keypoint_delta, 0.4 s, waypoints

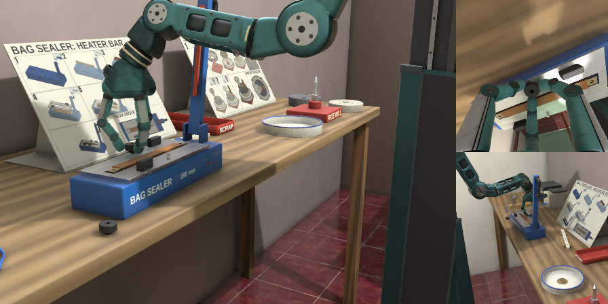R -184 240 962, 1 100 -1, 99 -1 10, 29, tips 0 -23 153, 20 12 153, -20 12 153. Base. Camera 326, 0 26 97, 100 0 0

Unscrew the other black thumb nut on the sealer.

R500500499519500503476501499t500507497i491495496m508495497 B500500500
